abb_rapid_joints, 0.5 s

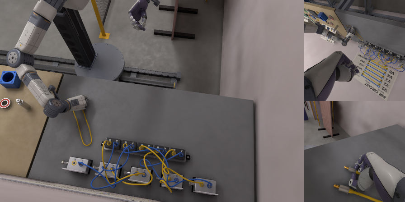R joints -40 55 46 80 103 -91 -66, 250 -577 -4, -24 23 -94, 78 63 -4, 4, tips 18 33 107, 18 60 107, 6 44 74, -10 40 66, -21 39 60. L joints 101 10 -99 86 -22 18 5, 539 -249 332, 54 -84 4, 72 48 50, 0, tips 12 -51 120, 19 -46 124, 3 -52 125, -13 -51 122, -28 -53 109. Torso joints 708. Base. Camera 790 -933 1184, -12 37 -92, 96 28 -1
T_ROB_R: MoveAbsJ [-39.6,55.3,45.5,80.4,102.8,-90.9,-65.6], vmax, fine, tool0;
T_ROB_R: g_MoveTo 3.5;
T_ROB_R: Set_thumb [17.5,33.4,106.7];
T_ROB_R: Set_index [18.2,60.2,107.2];
T_ROB_R: Set_middle [6.3,43.6,74.2];
T_ROB_R: Set_ring [-9.7,40.1,65.9];
T_ROB_R: Set_little [-21.4,38.9,59.6];
T_ROB_L: MoveAbsJ [101.5,9.8,-99.2,86.4,-22.2,17.8,4.8], vmax, fine, tool0;
T_ROB_L: g_MoveTo 0.0;
T_ROB_L: Set_thumb [11.5,-50.7,120.4];
T_ROB_L: Set_index [19.4,-46.5,123.9];
T_ROB_L: Set_middle [2.7,-51.9,125.1];
T_ROB_L: Set_ring [-12.5,-51.0,121.9];
T_ROB_L: Set_little [-27.6,-53.1,109.2];
Set_torso [707.8];
Set_base [0.0,0.0,0.0];

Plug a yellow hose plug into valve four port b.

T_ROB_R: MoveAbsJ [-40.7,55.6,47.4,81.6,103.1,-91.9,-64.1], vmax, fine, tool0;
T_ROB_R: g_MoveTo 0.0;
T_ROB_R: Set_thumb [18.7,45.0,100.0];
T_ROB_R: Set_index [20.3,48.8,101.3];
T_ROB_R: Set_middle [6.3,43.6,71.2];
T_ROB_R: Set_ring [-9.8,40.1,62.9];
T_ROB_R: Set_little [-20.3,38.8,56.7];
T_ROB_L: MoveAbsJ [101.4,9.9,-99.2,86.5,-22.2,17.7,4.8], vmax, fine, tool0;
T_ROB_L: g_MoveTo 0.5;
T_ROB_L: Set_thumb [18.5,-66.8,111.8];
T_ROB_L: Set_index [19.6,-35.6,118.1];
T_ROB_L: Set_middle [4.8,-43.2,120.7];
T_ROB_L: Set_ring [-12.5,-51.9,121.9];
T_ROB_L: Set_little [-27.5,-53.1,109.2];
